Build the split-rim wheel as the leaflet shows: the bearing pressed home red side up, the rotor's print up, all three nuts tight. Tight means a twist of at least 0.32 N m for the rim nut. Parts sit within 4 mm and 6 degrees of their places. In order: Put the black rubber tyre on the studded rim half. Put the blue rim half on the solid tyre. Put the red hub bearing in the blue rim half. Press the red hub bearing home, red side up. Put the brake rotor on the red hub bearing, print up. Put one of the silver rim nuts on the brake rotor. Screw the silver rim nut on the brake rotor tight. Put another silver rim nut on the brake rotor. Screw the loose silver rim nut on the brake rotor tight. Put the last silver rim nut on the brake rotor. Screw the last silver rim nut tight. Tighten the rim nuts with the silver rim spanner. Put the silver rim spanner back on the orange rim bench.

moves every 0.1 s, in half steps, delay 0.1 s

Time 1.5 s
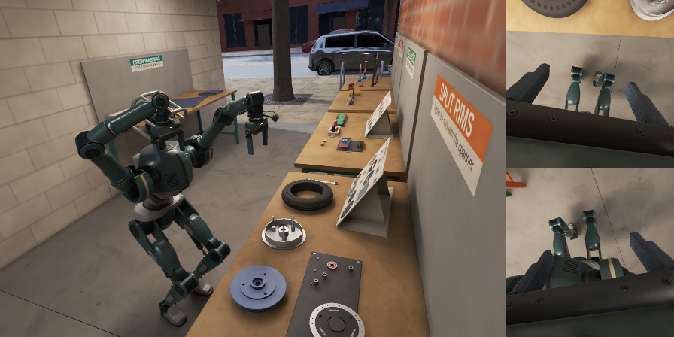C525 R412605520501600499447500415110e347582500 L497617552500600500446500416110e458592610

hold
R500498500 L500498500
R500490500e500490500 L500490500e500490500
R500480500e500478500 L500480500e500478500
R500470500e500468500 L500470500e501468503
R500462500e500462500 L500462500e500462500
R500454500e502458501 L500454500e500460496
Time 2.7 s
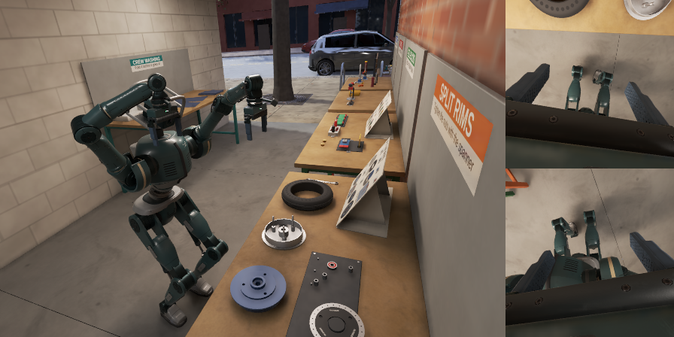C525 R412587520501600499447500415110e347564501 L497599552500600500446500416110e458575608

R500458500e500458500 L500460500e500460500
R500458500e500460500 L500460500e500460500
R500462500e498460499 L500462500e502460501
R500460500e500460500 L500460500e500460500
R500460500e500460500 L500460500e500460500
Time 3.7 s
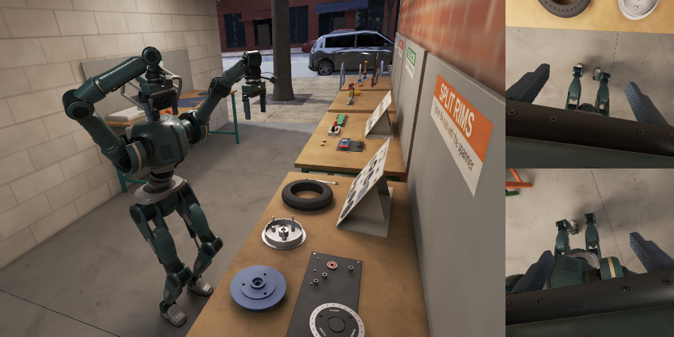C525 R412565520501600499447500415110e347543501 L497577552500600500446500416110e458553608

R500460500e501460498 L500460500e500460500
R500460500e500460500 L500460500e500460500
R500462500e498460499 L500460500e500460500
R500462500e500460500 L501462498e500460500
R500460500e500460500 L501460498e500460500
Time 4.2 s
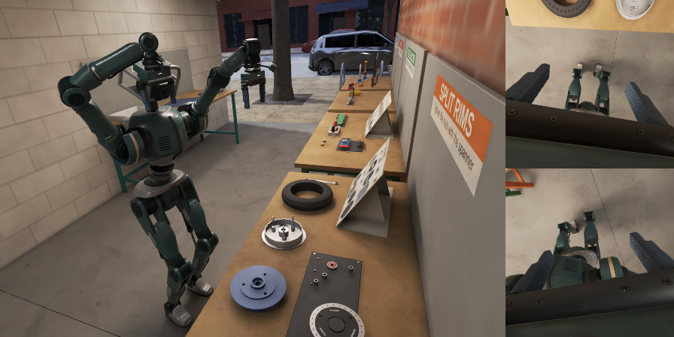C525 R412555520500600499447500415110e347532501 L497566552500600500446500416110e458542608

R500462500e499460497 L500464500e501458503
R500470500e497462497 L500470500e502454510
R500480500e497470497 L500480500e501464512
R500490500 L500490500e502484505
hold
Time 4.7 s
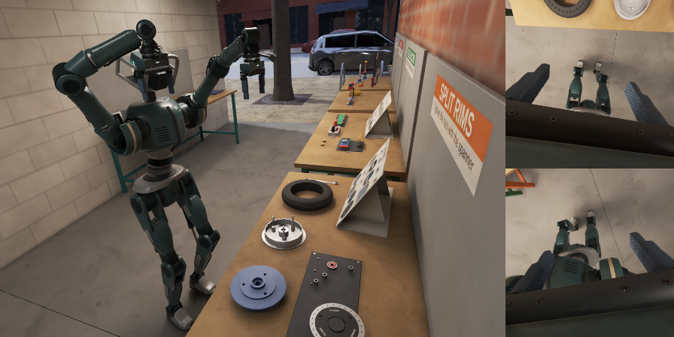C525 R412547520501600499447500415110e347523500 L497559552500600500446500416110e458533610

hold
hold
hold
B503500501
B511499503
B522497506
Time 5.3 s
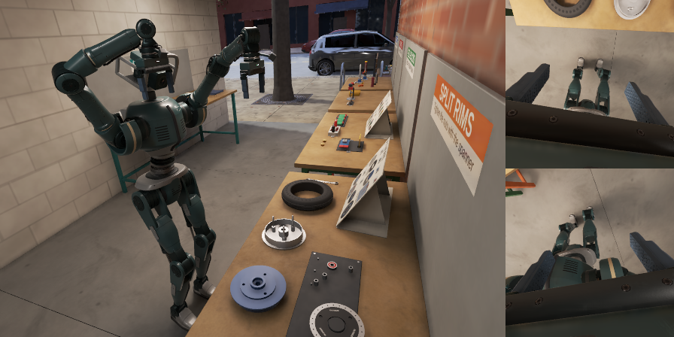C525 R412546520501600499447500415110e349524499 L497558552501600500446500416110e460533609

B533496510
B542495513
B550494515
B556493516
B561493518
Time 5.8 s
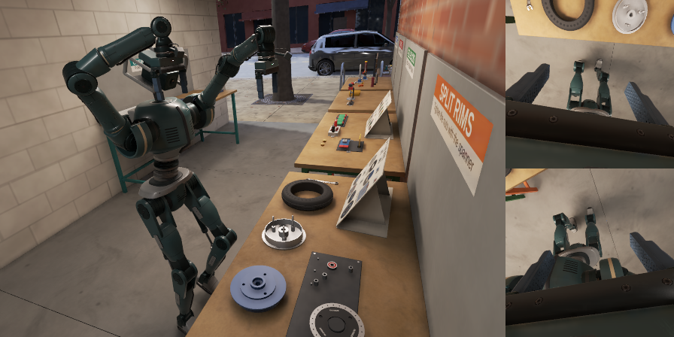C525 R433546508501600499451500413110e372524484 L516558544501600499450500413110e478533599

B565493519
B567493520
B567493520
B566493520
B563493519
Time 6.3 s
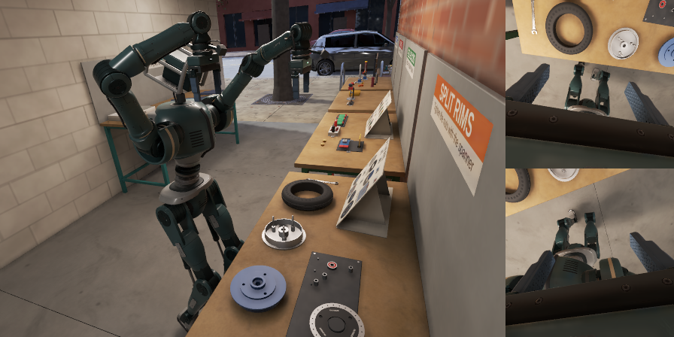C525 R468547491501600499457500410110e409524462 L548558533500600500457500410110e506533585

B558493518
B552494515
B544495513
B536496511
B526497508
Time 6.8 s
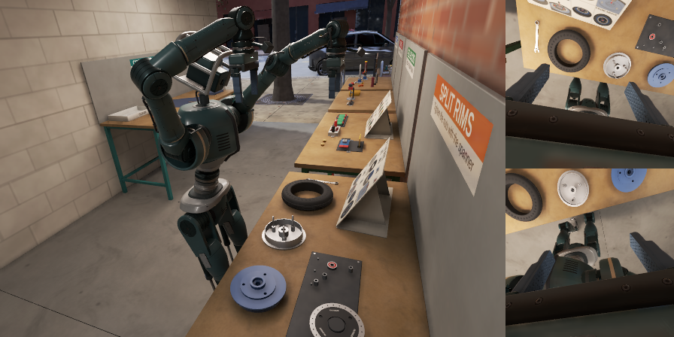C525 R497547479500600499463500407110e438524448 L575559526500600500462500407110e528533576

B516498504
hold
hold
hold
hold
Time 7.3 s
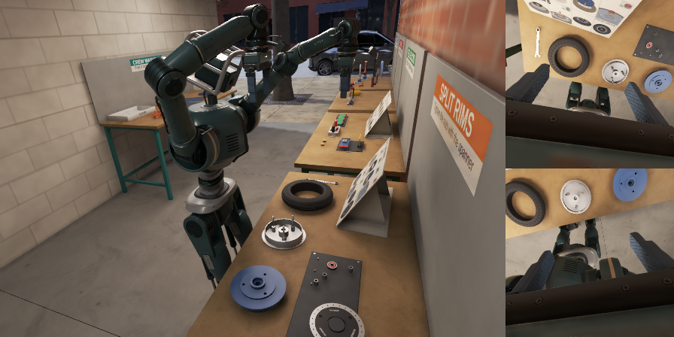C525 R503546477501600499464500407110e442524446 L580558525500600500463500407110e531533574

hold
hold
hold
hold
L502502501
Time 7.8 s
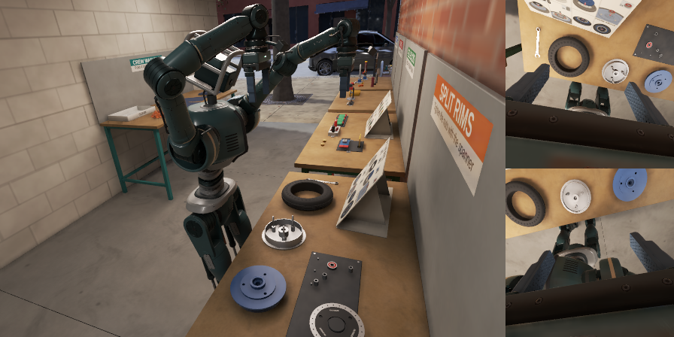C525 R503546477501600499464500407110e442524446 L580558525501600500463500407110e531533574

L507512505502500501500
L513526515504500502500
L521542527507498505500
L528560536508498506500e530518531
L532576542511500505500e536524542
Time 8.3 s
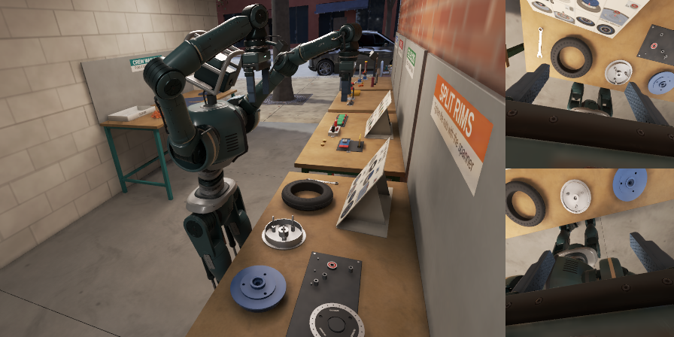C525 R503546477501600499464500407110e442524446 L583565529498600503464502407110e535535579

L532590551511502505500e539530550
L529602559511504505500e539536556
L523612562511508505500e540542563
L516616564509512504500e539546570
L509622563508514501500e537554575
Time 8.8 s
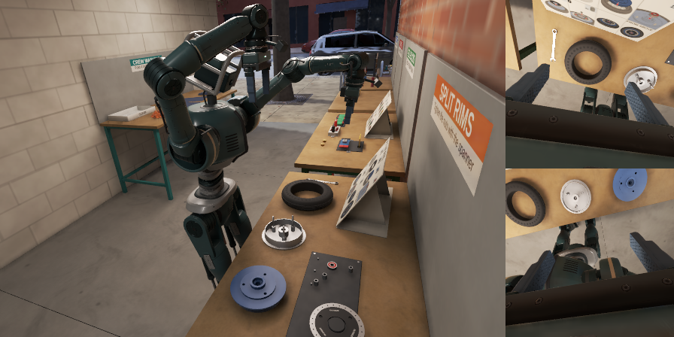C525 R503546477501600499464500407110e442524446 L591592543495599513459510409110e546545595

L502642564505514502500e537574580
L491666566501512507500e533592584
L477674566497510507500e524602589
L463664564493510506500e510602592
L452646560490510502500e494596593
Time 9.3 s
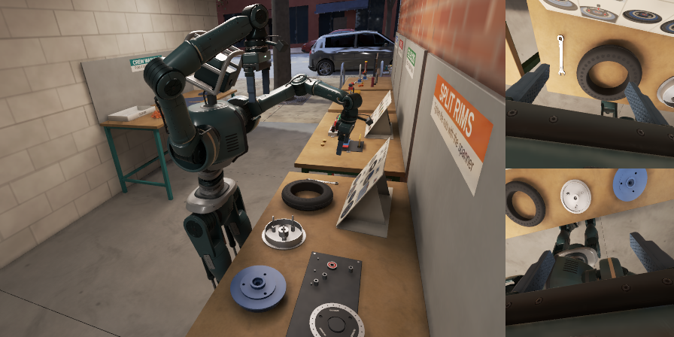C525 R503546477501600499464500407110e442524446 L589633561493599515449509415110e553570618

L444626556489510500500e484592587
L442604551490508498500e473578580
L446584544489506495500e466560572
Re501504503 L449566536489506495500e464548563
L453550532491504496500e463538554
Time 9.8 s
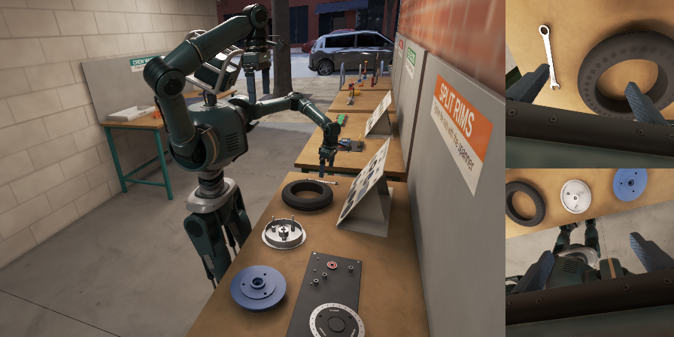C525 R503547477501600499464500407110e442524446 L575662574496600505442502418110e546589639

L460534526493502497500e469524541
L470524519495502496500e473520532
L480516511497502497500
L490508507
hold
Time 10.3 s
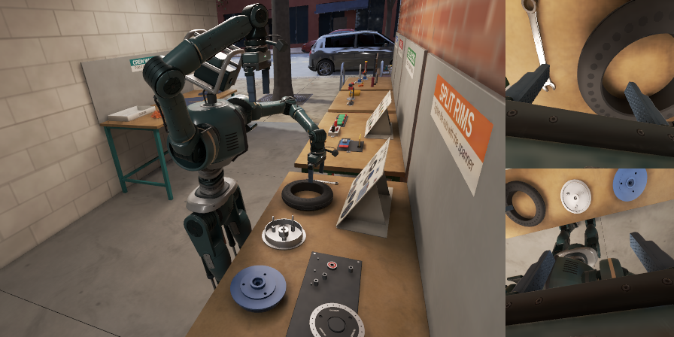C525 R503546477501600499464500407110e442523445 L567670580500600500441500420110e540593646

L500500500
hold
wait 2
L502498496
L504496495
L505496493
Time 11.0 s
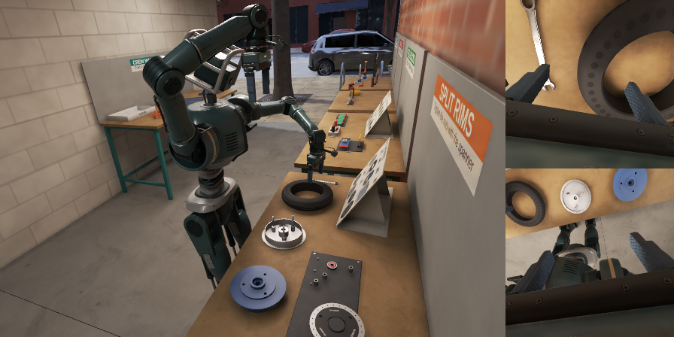C525 R503546477501600499464500407110e442523445 L567669580500600500441500420110e540593646

L505496493
L505496493
L504496495
L503498497
hold
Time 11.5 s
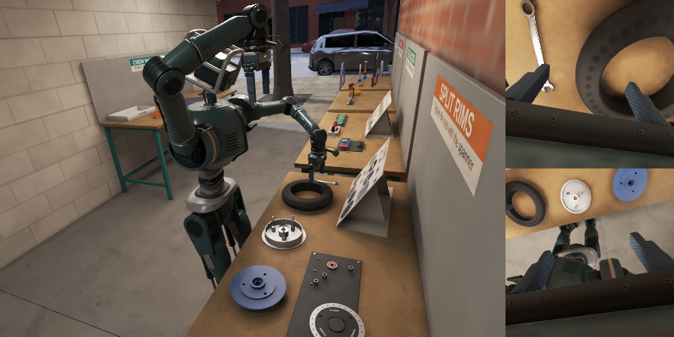C525 R503546477501600499464500407110e442523445 L568668578500600500441500420110e541593645

hold
hold
L500506500500500500462
L499514502
L499526502
L499536502
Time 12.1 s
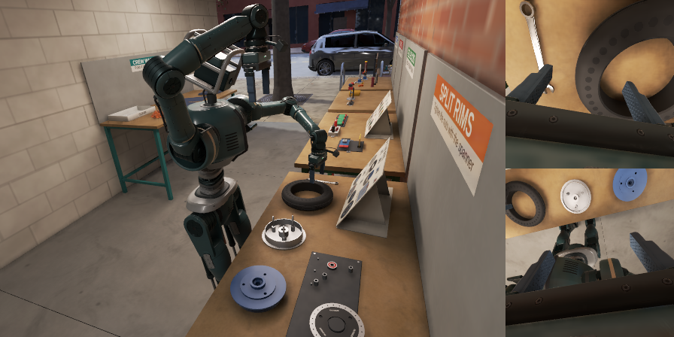C525 R503546477501600499464500407110e442523445 L569670578500600500441500420093e541594644

L499542502
L499540502
L500528500
L498518499
L500508500
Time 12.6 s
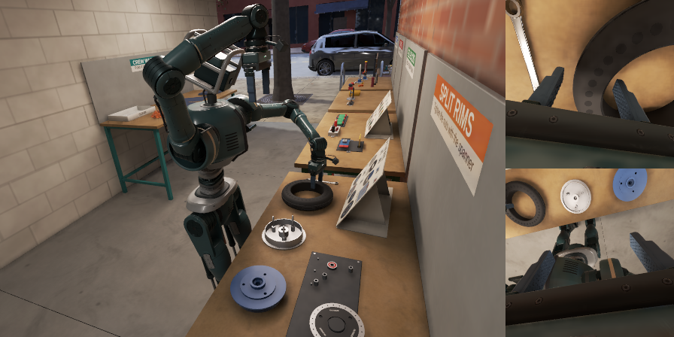C525 R503546477501600499464500407110e442523445 L569680578500600500441500420072e542598643

hold
hold
L500500500500500500460
L500500500500500500460
L500500500500500500460
L500500500500500500460
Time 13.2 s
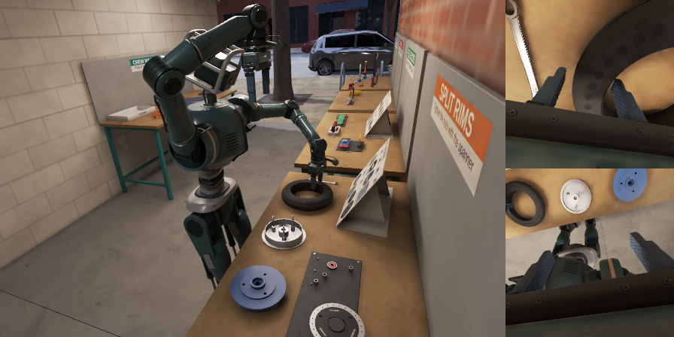C525 R503546477501600499464500407110e442523445 L569680578500600500441500419058e542598642

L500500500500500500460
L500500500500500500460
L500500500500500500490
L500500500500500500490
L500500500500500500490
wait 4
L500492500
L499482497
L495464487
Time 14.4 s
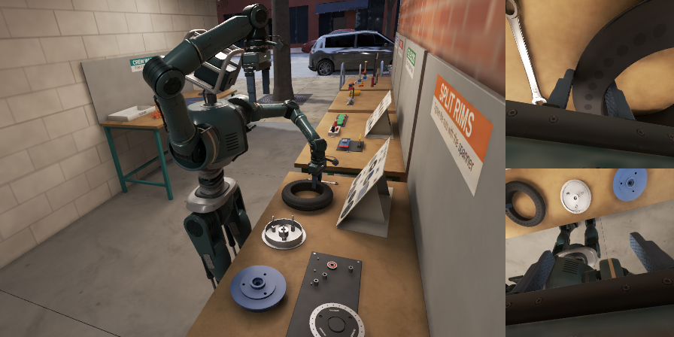C525 R503547477501600499464500407110e442523445 L569680578500600501441501419044e542598642

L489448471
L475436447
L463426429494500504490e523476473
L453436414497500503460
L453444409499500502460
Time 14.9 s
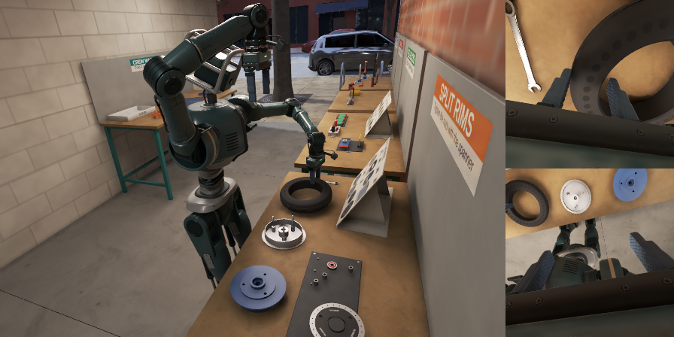C525 R503547477501600499464499407110e442524446 L563665566501600500441501420052e547593636

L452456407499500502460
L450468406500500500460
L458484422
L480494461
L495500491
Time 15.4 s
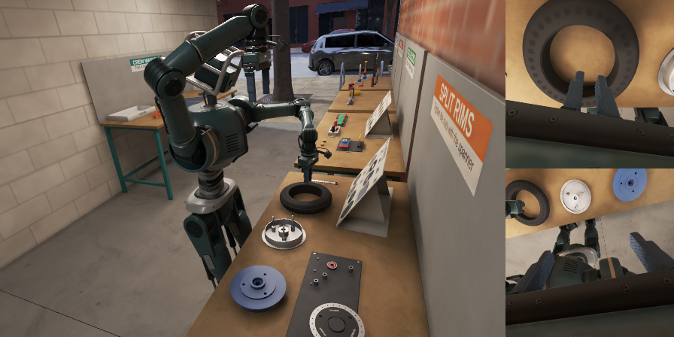C525 R503546477501600499464500407110e442524446 L550656544500600500440501420009e555592618

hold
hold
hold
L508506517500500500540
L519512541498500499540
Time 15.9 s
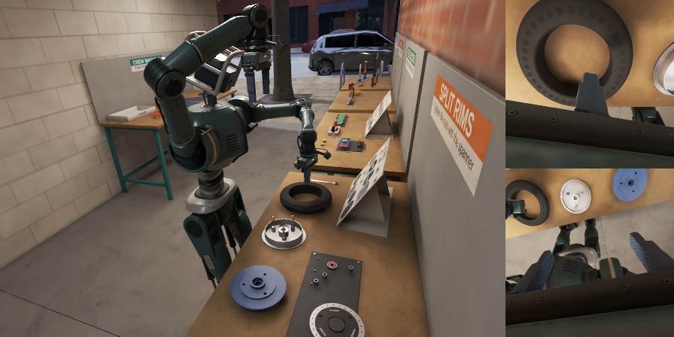C525 R503546477501600499464500407110e442524446 L550656544500600500441500420000e555592619

L536522573498500499540
L546532595498500499540
L549536602496502498540
L547536593496502498540
L532532567499500497538
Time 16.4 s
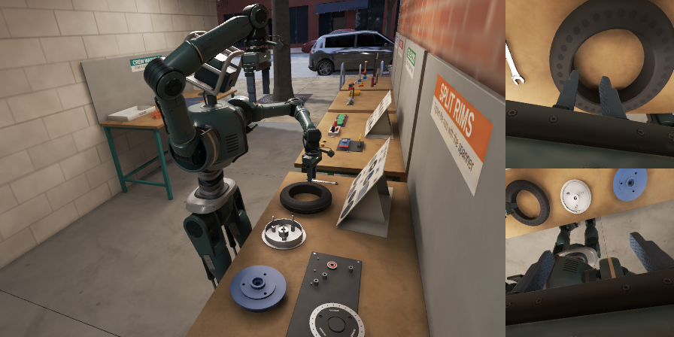C525 R503546477501600499464500407110e442524446 L561664566502600498440499420039e544594641

L517524536
L507512514
L503502503500500500500
hold
hold
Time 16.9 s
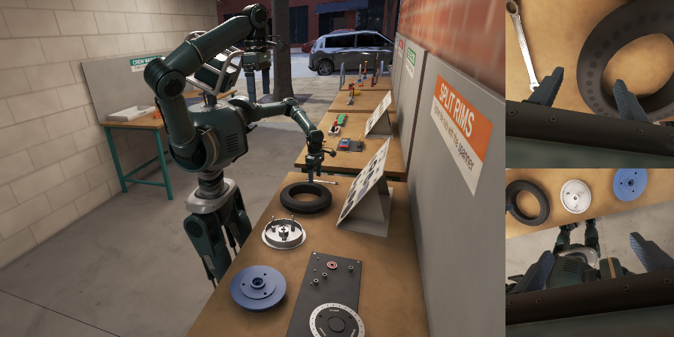C525 R503546477501600499464500407110e442524446 L565668573502600498440499420072e542595644

L501508498
L501516498
L500528500
L500536500
L500540500
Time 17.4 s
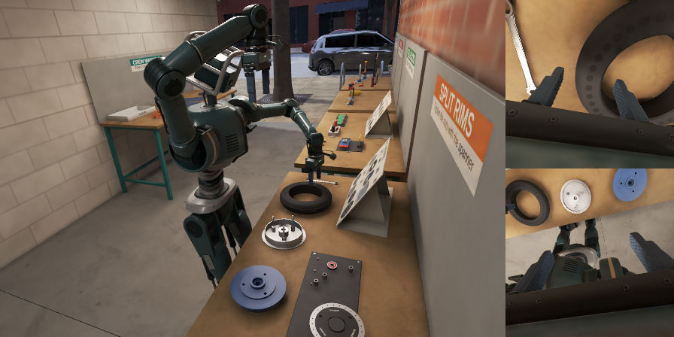C525 R503546477501600499464500407110e442524446 L565673573502600498440499420072e542597643

L500540500e506506492
L500530500e505502493
L503518499e502508496
Le501506498
L500502500
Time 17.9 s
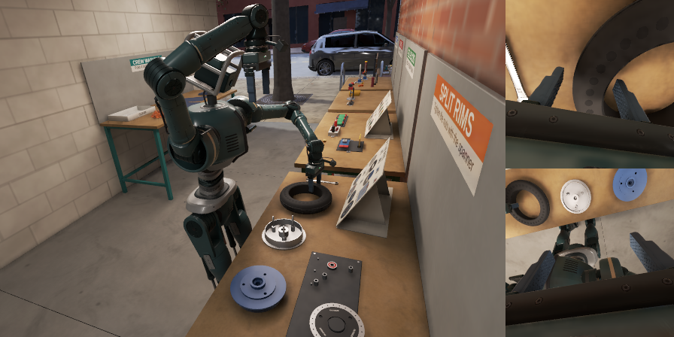C525 R503546477501600499464500407110e442524446 L565680572502600497440499420072e543599641

hold
L498500499500500500460
L500500500500500500460
L500500500500500500460
L500500500500500500460
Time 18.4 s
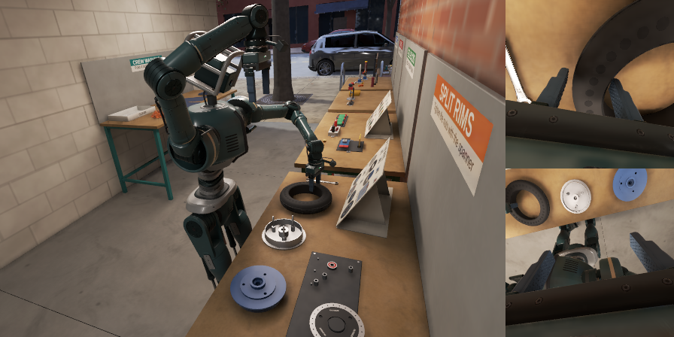C525 R503546477501600499464500407110e442524446 L565680572502600497440499420051e543599641

L500500500500500500460
L500500500500500500460
L500500500500500500490
L500500500500500500490
L500500500500500500490
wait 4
L500492500
L498482499
L496462489
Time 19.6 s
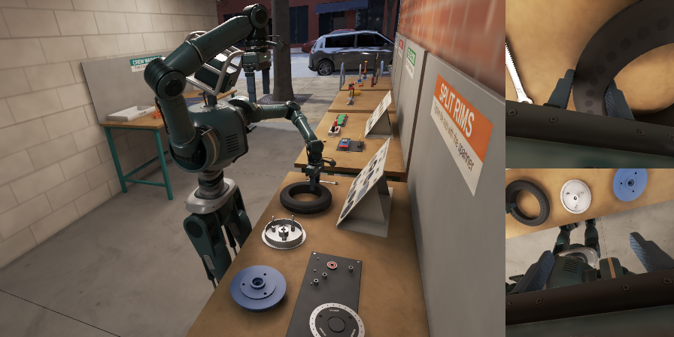C525 R503547477501600499464500407110e442524446 L565679573503600499441501420043e543599641

L489444475
L477430453
L467420435
L462418422
L460428417
